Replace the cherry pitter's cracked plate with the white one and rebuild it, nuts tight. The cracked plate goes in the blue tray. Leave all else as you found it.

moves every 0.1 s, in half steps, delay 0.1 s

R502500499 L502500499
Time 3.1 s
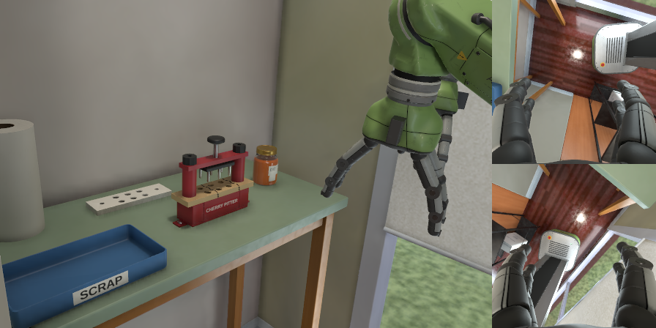C519 R585560450488599492515510598126t518426647i518574647m482574647r482426647e654526419 L548559390497599512585509449126t518574647i518426647m482426647r482574647e603526335

B503500498
B510501494
B520502487
B530503481
B540504475
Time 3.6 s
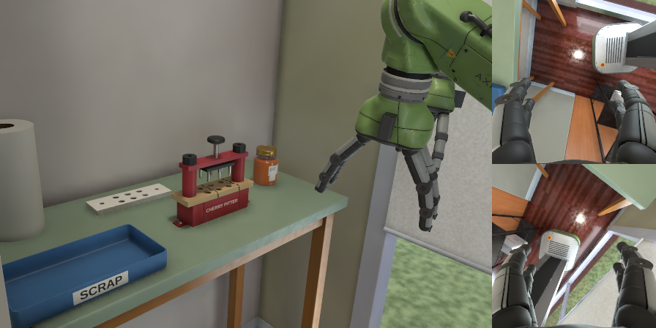C519 R582560454487599492519510598126t518426647i518574647m482574647r482426647e649526422 L543558395497599513584509446126t518574647i518426647m482426647r482574647e595526339

B547504470
B554505466
B557505463
B560505462
B561504461
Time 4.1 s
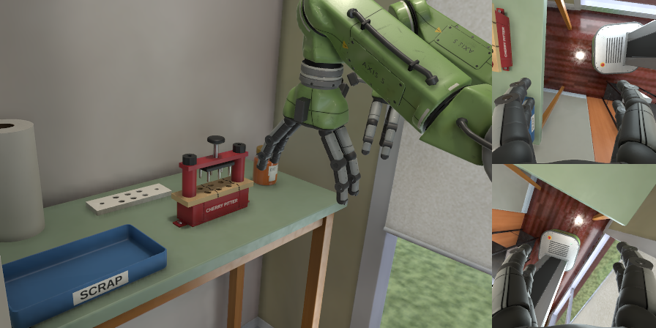C519 R567561470487599493529510595126t518426647i518574647m482574647r482426647e634526428 L522559415499599513577509437126t518574647i518426647m482426647r482574647e572526351

L501498502 B560504462
B558505463
B553505466
R502498499 B547504470
B539503475
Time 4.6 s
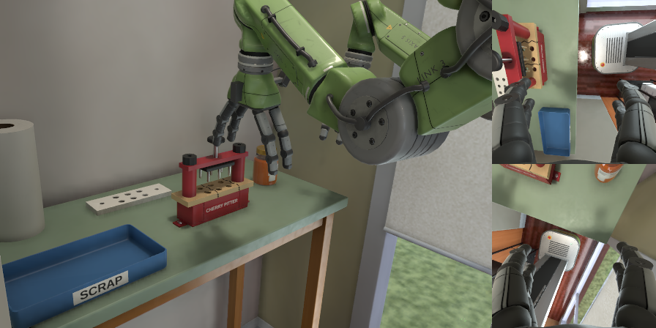C519 R552561491487599495542510590126t518426647i518574647m482574647r482426647e613526441 L501559443501599512568508428126t518574647i518426647m482426647r482574647e542526373

B530503481
B520502487
B510501493
hold
hold
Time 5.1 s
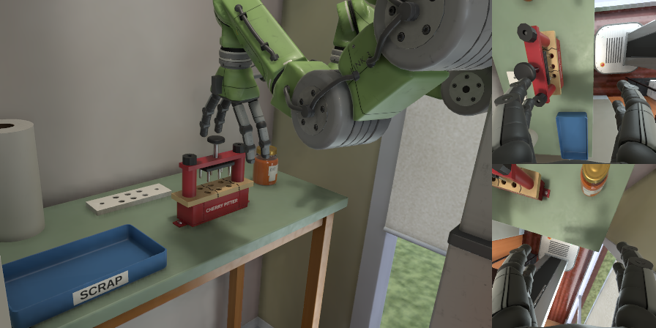C519 R548561500486599496546510588126t518426647i518574647m482574647r482426647e605526448 L494559455501599512564509424126t518574647i518426647m482426647r482574647e529526384

hold
hold
hold
hold
hold
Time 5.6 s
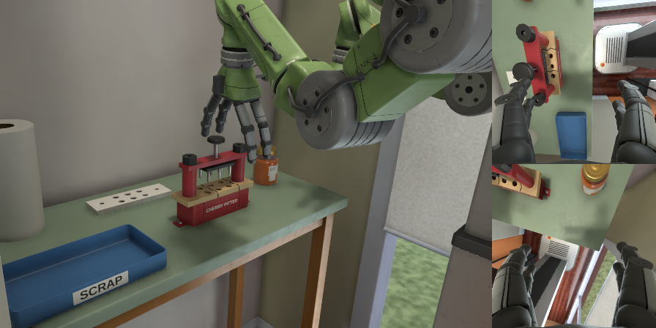C519 R549560499486599496546510588126t518426647i518574647m482574647r482426647e605526448 L495559454501599513564509424126t518574647i518426647m482426647r482574647e529526385

hold
hold
R501498497500502500500t500504500i500496500m500496500r500504500 L501498497501504502500t500496500i500504500m500504500r500496500
R496500497500504500500t500509500i500491500m500491500r500509500 L499500498501508502500t500490500i500510500m500510500r500490500
R492500498501508502500t500512500i500489500m500489500r500511500e499500503 L496500500502514503500t500488500i500512500m500512500r500488500e498512501
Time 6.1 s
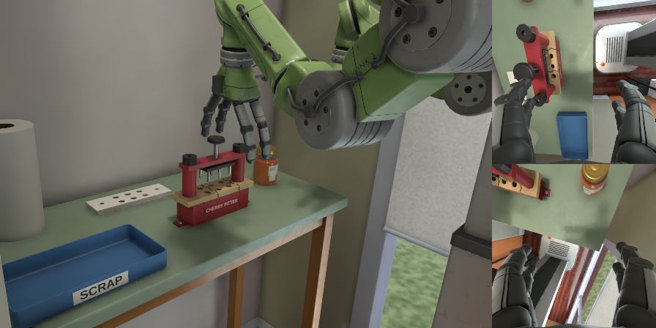C519 R548560499486599496547510588126t518428647i518571647m482571647r482429647e605526448 L494559454501599513563509423126t518572647i518428647m482428647r482572647e529526385

R489500497499512503500t500510500i500489500m500489500r500511500 L494500501503520505500t500490500i500511500m500511500r500489500
R486498496499518503500t500507500i500489500m500489500r500511500 L492498502505526509500t500493500i500511500m500511500r500489500
R482498496500522504500t500505500i500489500m500489500r500511500 L491500500504532511500t500494500i500511500m500511500r500489500
R479500496500524504500t500505500i500489500m500489500r500511500 L491500500505540513500t500495500i500511500m500511500r500489500
R476500495500526504500t500506500i500489500m500489500r500511500 L488500500505546513500t500494500i500511500m500511500r500489500
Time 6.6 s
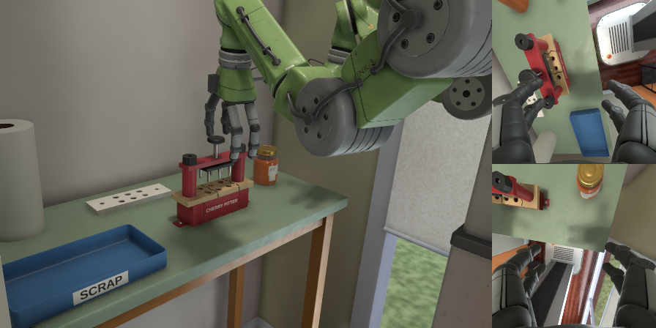C519 R544560499483599498559512580095t518442647i518554647m482554647r482446647e604528449 L492559455497599516543516411094t518557647i518446647m482446647r482554647e529528384

R474498494499530503500t500507500i500489500m500489500r500511500 L487500501503550514500t500493500i500511500m500511500r500489500
R471498493497532504500t500508500i500489500m500489500r500511500 L485502502502552515500t500492500i500511500m500511500r500489500
R471500493497534504500t500509500i500489500m500489500r500511500 L486500503502554515500t500492500i500512500m500512500r500488500
R469500494497536504500t500509500i500488500m500488500r500512500e495510507 L483500503502556515500t500491500i500512500m500512500r500488500e500506500
R468498495497536502500t500509500i500488500m500488500r500512500 L483500503500558516500t500491500i500512500m500512500r500488500e499504503
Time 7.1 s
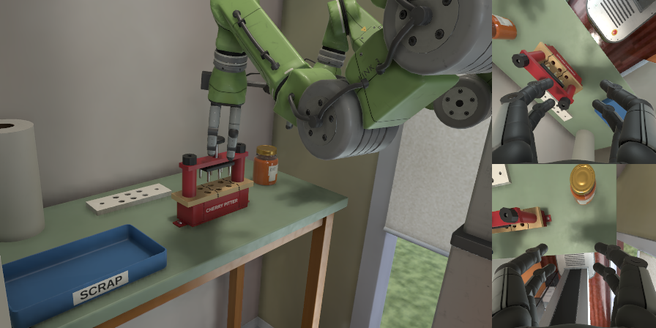C519 R537560498480598502579515560068t518454647i518538647m482538647r482462647e603532452 L488559456493598521496521402067t518546647i518463647m482463647r482537647e530529383

R466498492494538501500t500508500i500489500m500489500r500511500e490500510 L481500504496562518500t500491500i500511500m500511500r500489500e495506507
R464498493494540501500t500511500i500494500m500494500r500506500 L481500504495566516500t500489500i500506500m500506500r500494500e494500510
R464498493494542501500t500512500i500496500m500496500r500504500e487500510 L481500504494566515500t500488500i500504500m500504500r500496500e492500514
R462498494493544499500t500505499i500497499m500497499r500503499e471500518 L480500505493568516500t500498499i500503499m500503499r500497499e490496515
R459498493492544498500t500508498i500485496m500485496r500515496 L480500505491572517500t500492498i500515496m500515496r500485496e487498519
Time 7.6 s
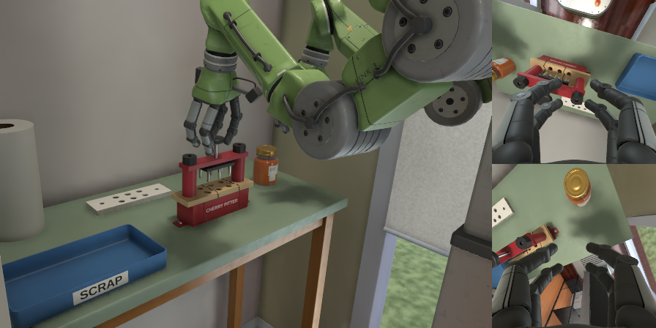C519 R528560496481598504595517527040t518470647i518526647m482526647r482474647e598532456 L483559457492597522441513421040t518530647i518474647m482474647r482526647e529529385

R459498493494544497500t500503500i500499500m500499500r500501500e465496520 L480500505490572515500t500497500i500501500m500501500r500499500e484496520
R461498492494544497500t500506499i500494498m500494498r500506498e468490516 L479500503489570513500t500494499i500505499m500505499r500495499e483494523
R464498493494542497500t500502501i500507502m500507502r500493502e467486514 L479498503488568511500t500498501i500493502m500493502r500507502e483492523
R464500493494542497500i500505501m500505501r500495501 L481500504489568509500m500495501e481492524
R465498495494540497500 L482500505488566507500
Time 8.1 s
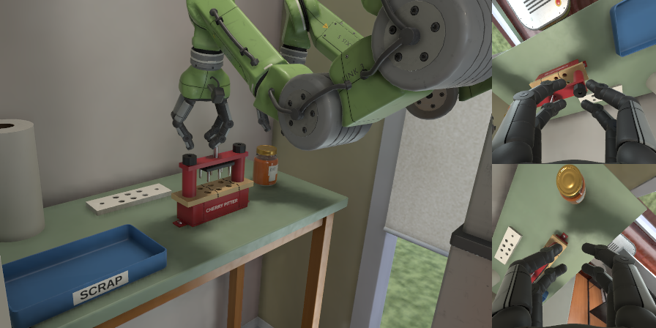C519 R517560495487599504598514487030t518476646i518521646m482521646r482479646e589531460 L477560458494598517404499471030t518525646i518479646m482479646r482521646e525528390

R465498495493540495500 L481500504488566507500e480492525
R467498494494538494500 L481498504490564506500e480496525
R468498493496538493500e476498507 L484498504489562504500e480492525
R468496493497536495500 L486500503489560501500
R469496494494534494500 L486500503489556501500e481486522
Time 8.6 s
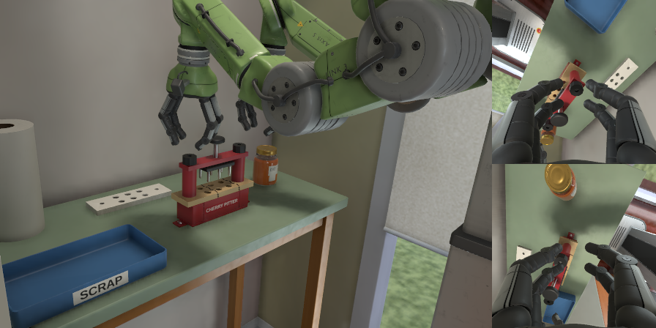C519 R508560493493600503588507453033t518475647i518525647m482525647r482475647e579529464 L472560459497600509404495529033t518525647i518476647m482475647r482524647e520526397

R472498495496530493500 L485498502491552500500
R476498495497528495500 L488498502491546500500e482490521
R481498495498522497500 L490498503493538499500
R486498496498518497500 L494500501495528498500
R492498498499512498500 L497498499497520499500
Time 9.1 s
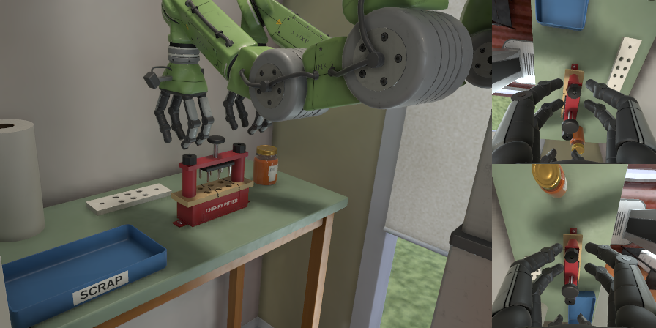C519 R501560492499600501574501433033t518475647i518525647m482525647r482475647e570526466 L469560460500600502424499565033t518525647i518476647m482475647r482524647e515522402

R496500497499508498500 L500498500498512501500e495504507
L500498500498506501500
R502498499
hold
hold
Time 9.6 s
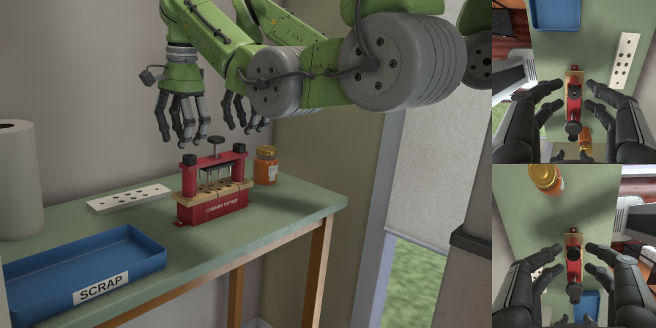C519 R500560492501600500570500429033t518475647i518525647m482525647r482475647e568525467 L468560460500600500430500571033t518525647i518476647m482475647r482524647e514521403

hold
hold
Re512472498 L503498498
R503498498
L503498498
hold
Re512472498
Re512472498
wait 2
R503500498500510500500t500498500i500502500m500502500r500498500 L503500501500510500500t500502500i500497500m500498500r500503500
R503504498500522500500e502502499 L502504503500522500500
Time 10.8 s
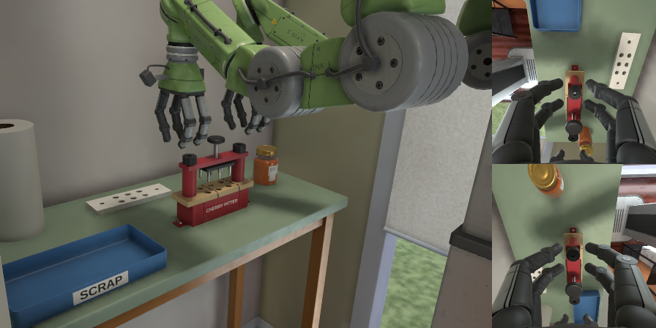C519 R500560492501600500570500429033t518475647i518525647m482525647r482475647e568525467 L468560460500600500429500571033t518525647i518476647m482475647r482524647e514521403

R504508495501538502500t500498500e503502498 L501508506500540500500i500498500m500498500r500502500
R502512492501556502500e505502497 L500512509500556500500
R503514489500574500500e509502495 L500514512500572500500e495510507
R505518488500584500500e507502496 L499516514503584501500e494510510
R506520490500584500500e510500494 L499520514502586499500e497508504
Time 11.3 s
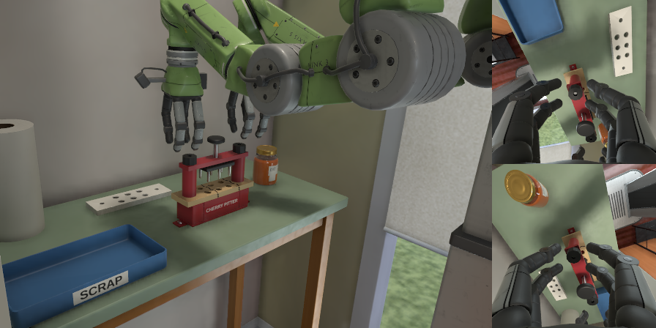C519 R501563491500600500537500407037t518473647i518527647m482527647r482473647e569525466 L468563462500600499463501593038t518527647i518473647m482473647r482527647e514521404

R504518491501580502500 L499518514500580500500e497494506
R504520491501564502500 L500520509501562502500
R503520494500546500500 L499518507501544502500
R503516496498526501500 L502516503500526500500
R501514497500512500500 L501514502500512500500
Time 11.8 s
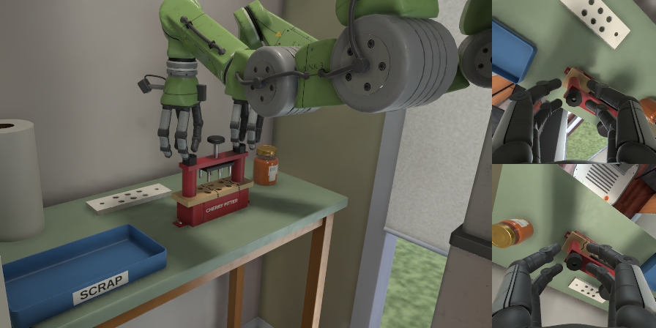C519 R501568488500600501476501403037t518473647i518527647m482527647r482473647e571529465 L467568465500600500525500597038t518527647i518473647m482473647r482527647e513522406

R502510499500504500500 L502510499
R502506499 L502506499
hold
hold
hold
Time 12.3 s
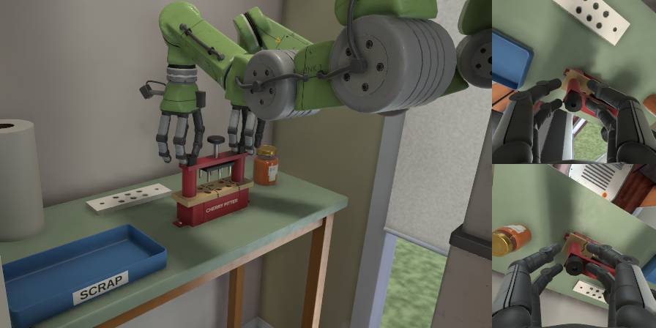C519 R501571488500600500470500405037t518473647i518527647m482527647r482473647e571531465 L467571466500600500530500595038t518527647i518473647m482473647r482527647e513523406

R503500501500498500500t500506500i500494500m500494500r500506500 L502500499500498500500t500494500i500506500m500506500r500494500
R503502501500496500500t500512500i500489500m500489500r500511500 L502502499t500488500i500512500m500511500r500488500
R503502501500498500500t500505498i500493498m500493498r500507498 Lt500495498i500508498m500507498r500492498
R502500499500502500500t500515494i500478491m500478491r500522491 L502500499501502502500t500485494i500523491m500523491r500477491
Rt500523488i500466481m500463480r500536480 L502500499501500502500t500477488i500534481m500537480r500463480
R502498499501498502500t500529484i500461474m500454471r500544472 L502498499500498500500t500472484i500538474m500545471r500455471
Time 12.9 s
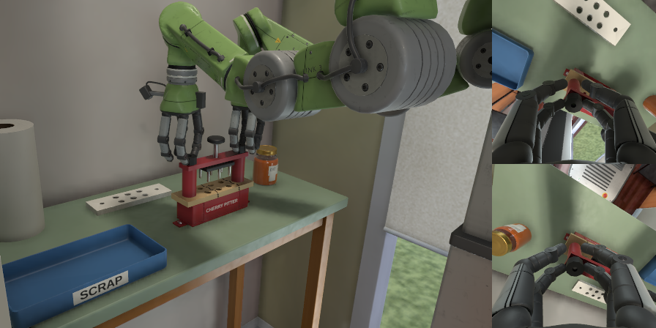C519 R501571488500600500471500404016t518483645i518516644m482521646r482480646e571531465 L467571466500600500530500596015t518517645i518485645m482479646r482520646e513523406

R503498501501494502500t500519489i500474483 L501498497500496500500t500481489i500526482r500455471
R501496502500488500500t500512492i500483490m500461478r500537479 L501496497500488500500t500487493i500517490m500538479r500462478
R502496508500454500500t500506496i500492496m500469485r500529486 L501496493500452500500t500494497i500509496m500530486r500470485
R502496512500414500500t500499500i500500501m500478492r500520492 L501496486500412500500t500501499i500500501m500521491r500478491
R500496516501388502500t500493502i500510504m500488496r500511496 L504496482500388500500t500507502i500491504m500512496r500488496
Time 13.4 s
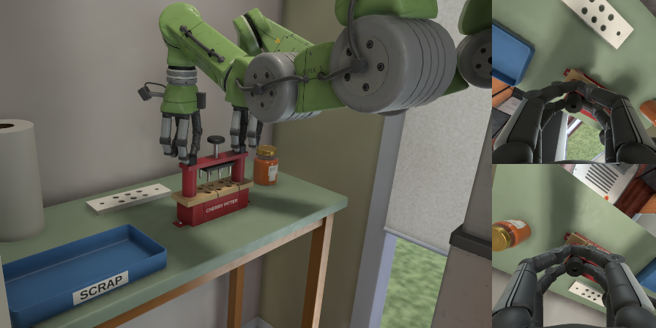C519 R501571489500600500485500401000t518492641i518502639m482520646r482481645e571531465 L467571465500600500515500599000t518508641i518498639m482480646r482519646e513524405

R496498518501378502500t500487504i500518507m500497500r500501500 L508498482500380500500t500513504i500483506m500503499r500497499
R493498516500376500500 L512498484500378500500t500511504
R489498513500376500500t500505498i500493497m500478492r500519493 L514498485500376500500t500495498i500507496m500521492r500479492
R487500510500378500500t500523489i500469482m500461479r500537480e493490504 L517498490500376500500t500477488i500530482m500538480r500462479e508510493
R486498508501378502500t500530484i500460473m500453470r500545471e493502504 L519498494500376500500t500470483i500539473m500546470r500454470e509500492
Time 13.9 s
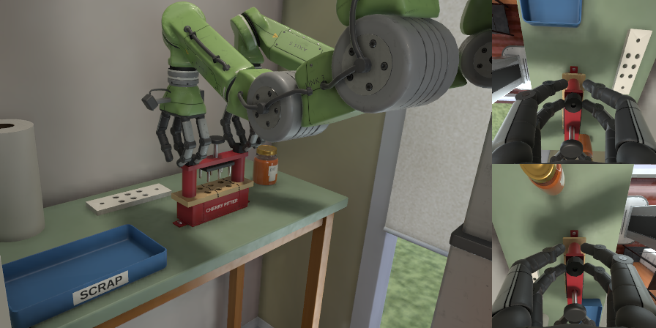C519 R500571493500600500579499439019t518481645i518517645m482521647r482480646e570525467 L469571461500600500421499561018t518519645i518484644m482479646r482520646e515530403

R486498503501382502500t500520488i500473481m500454470e492506502 L520498498499382498500t500480488i500526482m500546471e508496493
R487498501500396500500t500514492i500481488m500458475r500540475e492504502 L518498499499396498500t500486492i500519488m500542475r500459475e505498497
R493498499500438500500t500506496i500491495m500468483r500531484 L512498500500438500500t500494497i500509496m500533484r500468484e502498499
R501498502500488500500t500491503i500510505m500488496r500511496 L503498501500488500500t500509503i500490505m500512496r500489496
R510498501500546500500t500480506i500525509m500504501r500496501 L496498500500546500500t500520506i500475509m500497501r500505501
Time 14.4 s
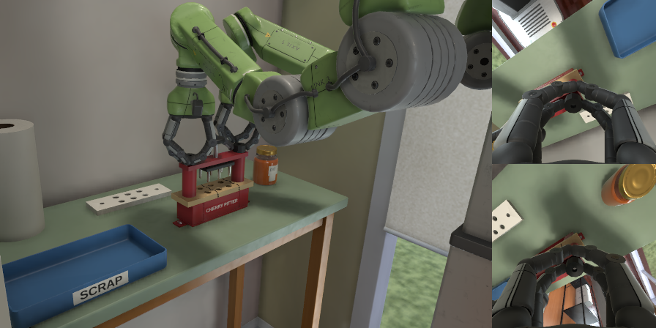C519 R496571494500600500597500526000t518492640i518502638m482520646r482481646e567525468 L473571460500600500403500474000t518508640i518498638m482480646r482519646e517530401

R515498503500588500500t500481506i500526508m500506501r500494501 L488498500500588500500t500519505i500474508m500494501r500507501
R518498499500612500500i500519505m500506501r500494501 L485498502500612500500i500481505m500494501r500507501
R519498494500622500500t500496501i500507501m500504500r500495501 L484498504500622500500t500504501i500492501
R519500489500624500500t500500499m500501500r500498500 L486498508500622500500t500500501i500498500m500499500r500501500
R516500484500624500500t500501500 L488498511501622502500
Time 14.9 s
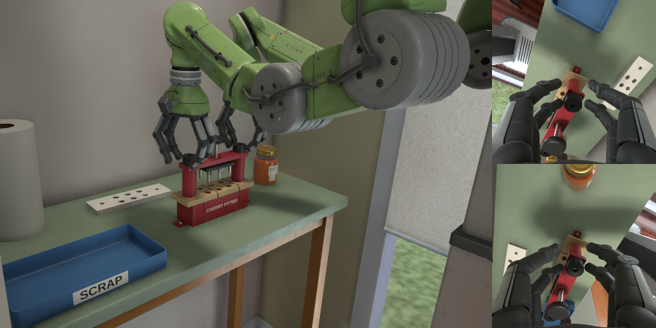C519 R499571494500600500589500454039t518472647i518527647m482526647r482474647e569529467 L469571461500600500412500547039t518528646i518473647m482474647r482526647e516526402

R513500481500622500500i500499500r500501500 L492498514501624502500t500499500i500501500e491490512
R508498482500622500500i500497500m500497500r500503500e499514498 L495498516500624500500t500498500i500502500m500503500r500497500e490498515
R504500482499616498500t500506500i500492500m500491500r500509500e499502498 L500500516500616500500t500493500i500508500m500509500r500491500e492498514
R500498484500604500500t500511500i500489500m500490500r500507500e499494498 L502498515502604499500t500491500i500508500m500508500r500492500e494498510
R501500490500562500500t500508498i500488496m500488496r500511496 L502500508502562499500t500490497i500514496m500513496r500487496e497502506
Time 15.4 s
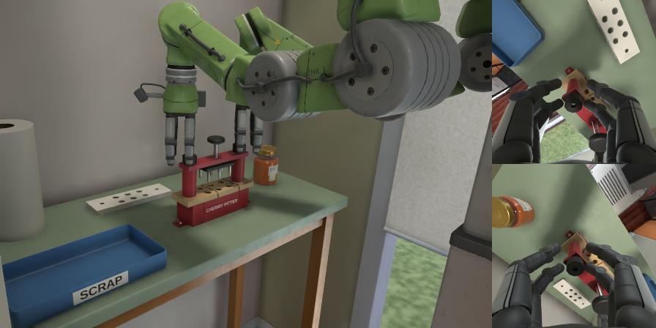C519 R501571490500600500499500400034t518474647i518525647m482524647r482477647e570534466 L467571464500600499501501600035t518525647i518475647m482476647r482523647e514523405

R503500498500512500500t500516493i500475488m500473487r500526488 L503498501500512500500t500482492i500527488m500528487r500472487
R502500508500454500500t500524486i500464477m500458474r500541475 L501498493501454502500t500474485i500539476m500543473r500457473
R503498514500412500500t500524486i500468478m500456471r500543472 L501498486501412502500t500476486i500533478m500545471r500455470
R501496518500388500500t500513492i500483489m500459475r500540476 L504496482500388500500t500486492i500519488m500542474r500458474
R496496518500378500500t500506496i500492495m500467482r500532483 L508496482500378500500t500493496i500510495m500534482r500466482
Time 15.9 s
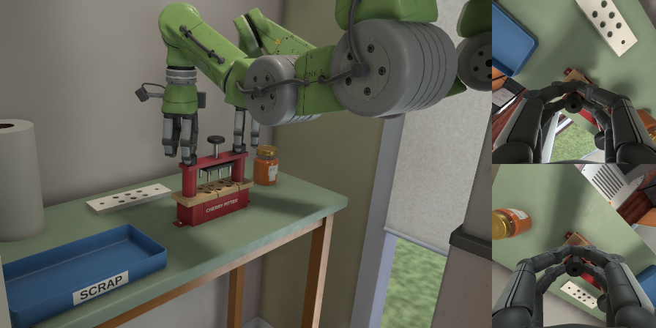C519 R502571490500600500504500400000t518491641i518501637m482520646r482481645e571532465 L467571464500600500497500600000t518508641i518498638m482480646r482519646e514525405

R493496516501376502500t500499500i500500501m500475489r500523490 L512496484500376500500t500499499i500501499m500525488r500474488
R490496515501378502500t500493502i500509504m500485494r500514495 L515496487500376500500t500506502i500493503m500516494r500484494e507514492
R488496511501376502500t500487504i500518507m500495498r500504499 L517496490500376500500t500512504i500484506m500506498r500494498e506512494
R486496508500376500500t500486504i500520507m500498499r500501500e495486503 L519496494500378500500t500514504i500481507m500502499r500498499e508506493
R486498503500382500500t500503499i500498499m500480492r500518493e490500503 L520498498500382500500t500498499i500502499m500521492r500480492e506498494
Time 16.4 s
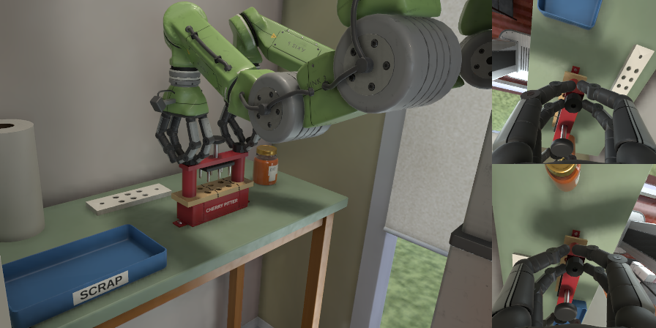C519 R498571494500600500595500469014t518482644i518512643m482522646r482480646e568524467 L470571460499600500405499532012t518516644i518489642m482479646r482520646e516531402

R487498501500396500500t500515494i500481491m500471487r500528487 L518498499499396498500t500486494i500518491m500530486r500471486e505496497
R492498502500438500500t500511496i500485494m500479491r500521491e492492502 L512498500499438498500t500489496i500514494m500522491r500479491e502496499
R501496502499488503500t500495502i500506503m500494498r500506498 L503498501500488500500t500505503i500493503m500507498r500494498
R508496502501546502500t500484506i500522508m500504501r500496501 L496496500500544500500t500516506i500478508m500496501r500505501
R515498503500590500500i500521507m500506501r500494501 L488498500500588500500t500515505i500479507m500495501r500507501
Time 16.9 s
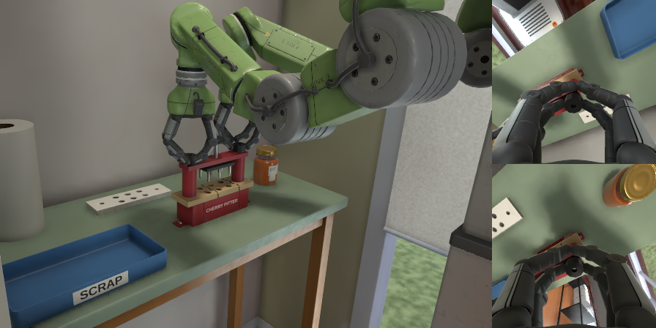C519 R496571494500600500597500525001t518488641i518505639m482520646r482480646e567524468 L473571460500600500403500476000t518511642i518495640m482479646r482519646e517530401

R518498499500614500500m500506501 L486498503500612500500m500495500r500507500
R519500494500622500500t500498501 L484500504500622500500m500497500r500504500
R518498487500622500500m500501500r500499500 L486498508500622500500i500499500m500499500r500501500
R516500484500622500500 L489498509503622501500
R513500481500624500500m500499500 L492498514503624501500e491494512
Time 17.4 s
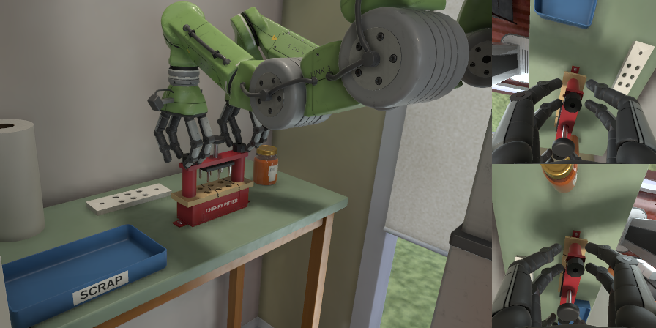C519 R500571493500600500576500435035t518474647i518525646m482526647r482474646e569529467 L469571461500600499424501565035t518526646i518474647m482474647r482526646e515524402

R510500481500622500500t500503500i500498500m500497500r500503500e499516498 L495500516500624500500t500497500i500502500m500503500r500498500e490498515
R504498482499618498500t500508500i500492500m500492500r500508500e501502497 L500498516500618500500t500492500i500508500m500508500r500492500e491500517
R500496484500604500500t500503499i500496499m500495499r500504499 L502496515501604502500t500497500i500502500m500502500r500498500e494496510
R501500490500562500500t500514495i500480493m500479493r500520493 L502500508501562502500t500491497i500514496m500514496r500485496
R503500498500512500500t500523488i500466482m500464481r500534482 L503498501500512500500t500481491i500528487m500530486r500471487
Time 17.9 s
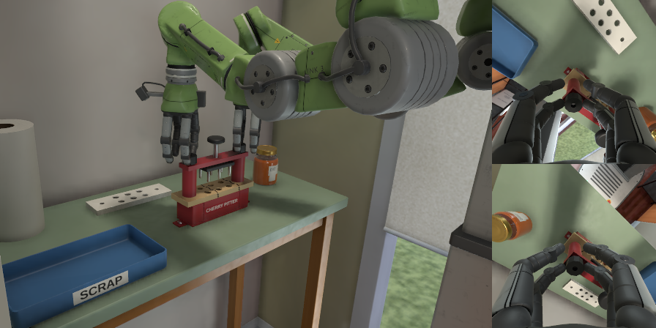C519 R501571489500600501482501402024t518480646i518521646m482522647r482479646e570533465 L467571465500600500519500598025t518520647i518479646m482478647r482522647e513523405

R502498508500454500500t500530483i500459473m500455471r500544472 L502498492500454500500t500471484i500541475m500544474r500457474
R503498514500412500500t500520488i500472481 L501498486500412500500t500476486i500534477m500545471r500456471
R501496518500388500500t500512494i500484491m500462479r500536480 L504496482500386500500t500485492i500521487m500542475r500459475
R496496518500378500500t500505497i500493497m500470486r500528487 L508496482500378500500t500492496i500512494m500534482r500467483
R493496516500376500500t500499500i500501501m500479491r500519492 L512496484500376500500t500498499i500503499m500526489r500475489
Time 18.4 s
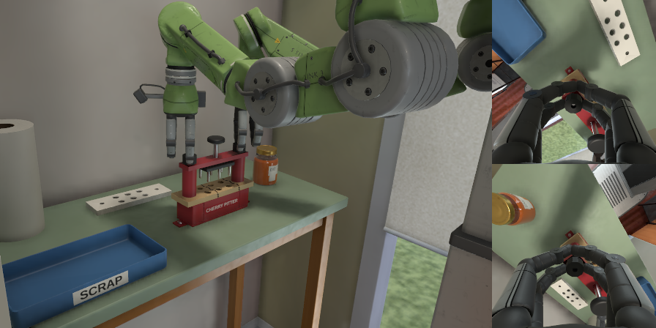C519 R501571491500600500535500406000t518492641i518502639m482520646r482482645e570530466 L467571463500600500465500594000t518508641i518498639m482481646r482519645e514527404

R490498515500376500500t500492502i500510504m500488496r500509497 L515496487500378500500t500505501i500495502m500516494r500484494
R488498511501376502500t500486504i500518506m500498499r500500501 L517496490500378500500t500511503i500485505m500506498r500494498e508512493
R486498508499378503500t500494503i500509504m500489497r500508498e497486502 L519498494500378500500t500513504i500482506m500502499r500499499e509502492
R486498503500384500500t500512495i500485492m500471487r500527487e495498503 L520498498500382500500t500498499i500502499m500520492r500481492e508496493
R487498501500396500500t500522490i500472485m500463481r500535481 L519498501500394500500t500486494i500518491m500529486r500472487e505498497
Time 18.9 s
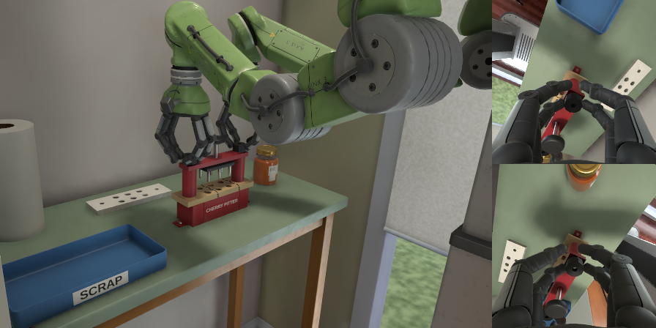C519 R498571494500600500598500479018t518481644i518516644m482522646r482480646e568525467 L471571460500600500402500521015t518518644i518486643m482479646r482520646e516530402

R491498500500438500500t500512495i500483492m500473488r500527488e492492502 L510498501500438500500t500490497i500514495m500522492r500479492e502496499
R498498501500480500500t500492503i500509504m500491497r500509497 L504498500500482500500t500506503i500493503m500507498r500494498e498496501
R503498501501502502500t500482506i500523508m500504501r500495501 Lt500517506i500478508m500496501r500505501
Rt500482505i500524508m500506501r500494501 Lt500516505i500479507m500495501r500507501
Rt500488503i500517505m500506501r500493501 Lt500509502m500494500r500506501
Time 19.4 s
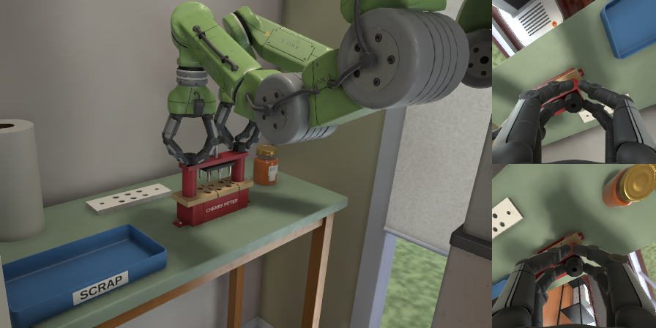C519 R496571494500600500597500526009t518485643i518510642m482521646r482480646e566524468 L473571460500600500403500474013t518517644i518488643m482479646r482521646e517530401

Rr500496501 Li500494501
R503498498500508500500i500502500m500501500r500499500 L500498500500508500500i500498500m500499500r500501500
R509498500500544500500 L495498498500546500500
R515498498500586500500t500501500 L488498500500586500500
R520498498500612500500i500499500 L487500501500612500500
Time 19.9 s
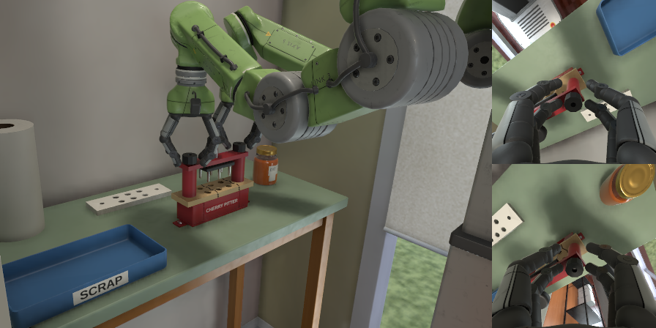C519 R497571494500600500600500505037t518473646i518526647m482526647r482474646e568526467 L472571460500600500400500496036t518526646i518474647m482474647r482526647e517528401

R519498494500620500500 L484498504500620500500
R517498490500622500500 L486498508500622500500
R514500485500624500500e508516493 L488498511501624502500
R511500482500624500500e508506493 L492498514501624502500e491490512
R510500481500622500500t500502500i500497500m500497500r500502500e508498493 L495498516500622500500t500498500i500503500m500503500r500497500e490500515
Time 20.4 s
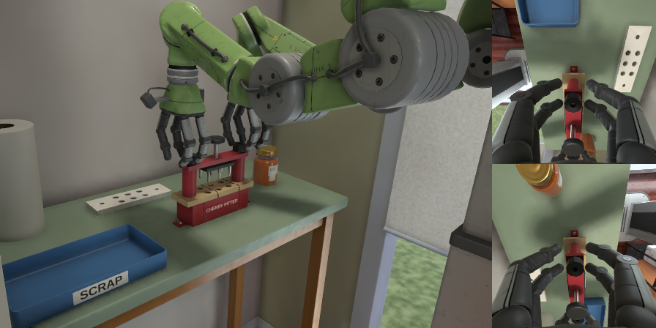C519 R501570493500600500560501420035t518474646i518526647m482526647r482474646e570531466 L468571462500600500440500580036t518526646i518474647m482474647r482526646e515523403

R505498481498618501500t500508500i500492500m500491500r500508500e506496494 L498500517500618500500t500492500i500509500m500508500r500492500e492506511
R502498483498606501500t500503500i500498500m500498500r500502500e499500498 L502498515502606499500t500498499i500504499m500503499r500497499e494494510
R501500490499562498500t500506498i500490497m500490497r500510497e496502500 L502498508502562499500t500491498i500514496m500514496r500487496
R502498499500512500500t500511495i500481492m500480492r500519492e495500503 L501498502501512502500t500486494i500522490m500524490r500477490
R502500508500454500500t500519491i500471486m500469485r500529486 L501498493501454502500t500480492i500529486m500531486r500469486
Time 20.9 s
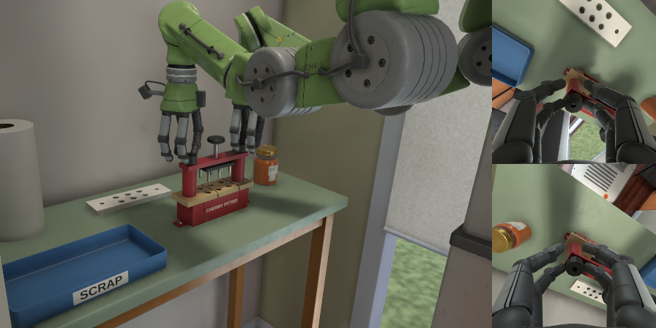C519 R502570488500600500473500404025t518479646i518520646m482522647r482479646e571531465 L467571466501600500527500596023t518521646i518481646m482478646r482521646e513522406

R502498515500412500500t500516493i500476488m500469485r500529486 L501496486500410500500i500521489m500530485
R498496517500388500500i500487494r500528487 L504496482500386500500t500492497i500510495
R495496516501380502500t500501500i500498500m500478491r500520492 L506498483500380500500t500499500i500501500m500522491r500479492
R493496516501376502500t500494503i500508504m500487496r500510497 L511498482500376500500t500506502i500492504m500512496r500489497
R489496513500376500500t500488504i500517506m500497499r500500501 L514496485500376500500t500512503i500483506m500503499r500499500
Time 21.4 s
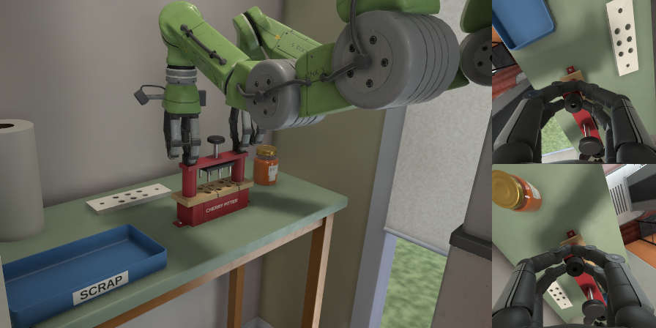C519 R501571492500600500545500411000t518491641i518502639m482521646r482481645e571527466 L468571462500600500455500589000t518509642i518498639m482480646r482519645e514526404

R485498511500376500500i500515505r500501500 L517498490500376500500t500511503
R486498508501378502500t500501499i500500499m500485495r500513495 L519498494499378498500t500499500i500500499m500514495r500487495
R486498503501382502500t500514494i500481491m500473488r500525489 L519498496499382498500t500486495i500519491m500527489r500475489
R487498501500394500500t500518493i500475488m500469486r500529486 L518498499500394500500t500481493i500525488m500531486r500471486
R493498499500438500500t500508497i500489495m500477490r500521491 L513498502500438500500t500492497i500512495m500523491r500479491
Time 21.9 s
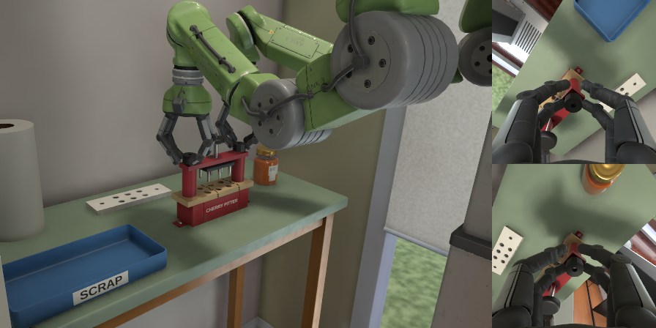C519 R497570494500600500600500499007t518486643i518509642m482520646r482481645e568521467 L471570460500600500400500501007t518514643i518490642m482479646r482519646e516533402

R500498500500490500500t500491504i500511505m500493498r500506498 L503498501500490500500t500509503i500489505m500507498r500494498
R510498501501546502500t500484505i500523508m500504501r500495501 L496498500499546498500t500517505i500477508m500496501r500505501
R516498500501588502500t500484505i500522507m500506501r500494501 L488498500500588500500t500516504i500477507m500495501r500507501
R520498498498612501500r500494501 L485498502500612500500m500495500r500507501
R519500494498620501500t500497501m500504501 L484500504500620500500t500503501i500494501m500496500
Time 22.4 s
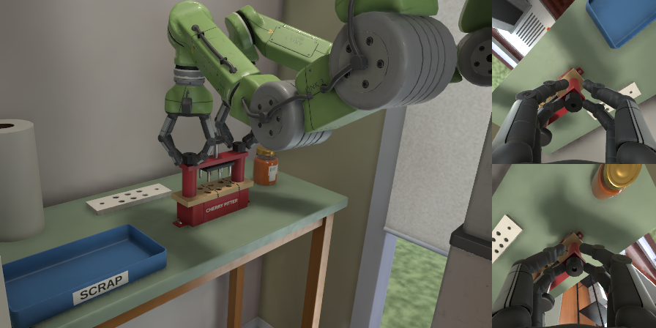C519 R497570494500600500600500495026t518478646i518520646m482523646r482477646e568521467 L471570460500600500400500505026t518523646i518480646m482477647r482523646e516532402

R519500489500622500500m500501500r500499500 L486500508500622500500m500499500r500501500
R516500484499624498500 L488498511501624502500
R511498482499624498500 L492498514501624502500r500499500
R508500482500622500500t500503500i500497500m500497500r500502500 L495498516501622502500t500496500i500503500m500503500r500497500
R504500482500618500500t500506500i500491500m500491500r500508500 L500498516500618500500t500494500i500509500m500508500r500492500
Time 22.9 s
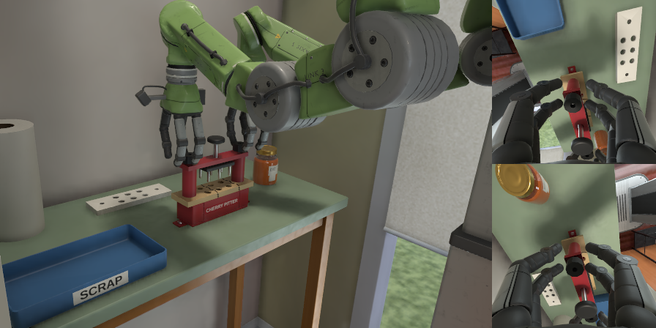C519 R501570491500600500541500409035t518475647i518525647m482526647r482474646e571528466 L467570463500600500459500591035t518526647i518474647m482474647r482526647e514526404

R502500483500604500500i500490500m500490500r500510500 L502498515502604499500t500494500i500510500m500510500r500489500
R501498490499562498500t500506500i500495500m500498500r500505500 L502498508502562499500t500494500i500505500m500505500r500495500
R502498499499512498500t500506500i500496500m500501499r500499500 L501498502501512502500t500498499m500502499r500499499
R502500508500456500500t500505498i500493497m500490496r500509497 L501500493501454502500t500494497i500507497m500510496r500491496
R501500513500412500500t500511495i500482492m500477492r500520492 L501498486500410500500t500488494i500518492m500521491r500479491
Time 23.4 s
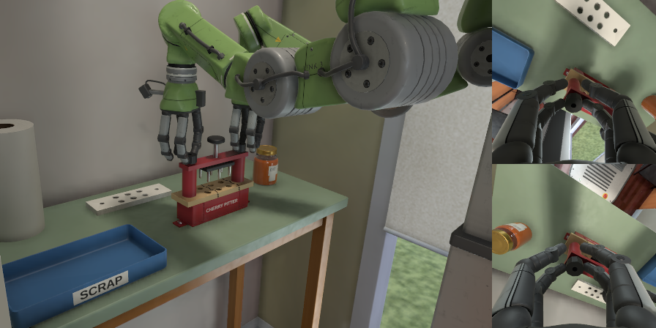C519 R502570489500600500474500403018t518483647i518517647m482523647r482479647e571532465 L467570466500600500526500596019t518518647i518483647m482479647r482521647e513522406

R500498516500388500500t500517491i500474486m500467486r500530486 L504498482500388500500t500481491i500528486m500532485r500469486
R498498517500378500500t500516492i500477488m500466484r500531485 L508498482500380500500t500484492i500524487m500533484r500468484
R493498516501376502500t500508496i500488494m500470486r500527487 L511496482500376500500t500492497i500512494m500529487r500472487
R490498515501376502500t500501500i500499500m500479493r500518493 L514496485500376500500t500499500i500501499m500520492r500482493
R488496511500376500500t500493502i500508504m500490497r500508498e495490503 L517496490500376500500t500506502i500492503m500510497r500492497e506512494
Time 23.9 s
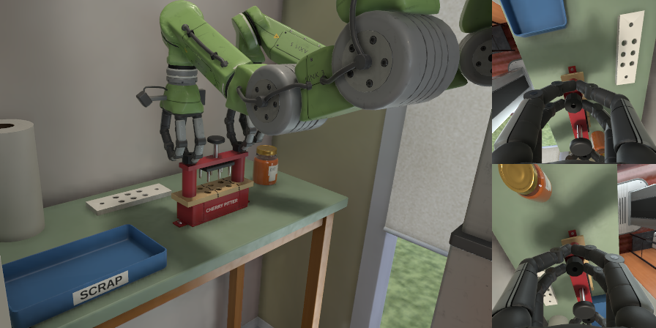C519 R500570492500600500564500423000t518492643i518502640m482520646r482481646e570527466 L468570461500600500436500577000t518508642i518497641m482480646r482519646e515528403

R486496508500378500500t500491503i500512505m500494499r500504499e491500505 L519498494500378500500t500509503i500488505m500505499r500496499e508502493
R484498504500384500500i500510504e490504503 L520498498499382498500i500490504e507498496
R485498502500396500500t500499500i500502500m500489497r500510497e490504503 L519498501499394498500t500501501i500498501m500511497r500491498e505496497
R491498500500438500500t500499500i500502500m500493498r500506498 L512498500500438500500t500501500i500499500m500508498r500494498e502496499
R501498502500488500500t500494501i500508501m500499499r500500499 L503498501500488500500t500506501i500493501m500501499r500500499
